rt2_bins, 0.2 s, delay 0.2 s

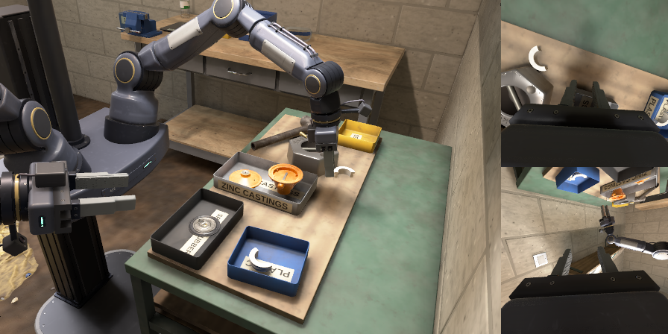R 463 -315 1149, 63 75 -19, -77 64 0, 50. L 671 157 985, 22 -1 -98, 21 -98 5, 30. Base. Camera 821 -654 1501, -34 76 -55, 90 43 4

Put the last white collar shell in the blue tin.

0 128 128 128 128 128 128 140 133 164 127 131 132 119 186 128 128 128
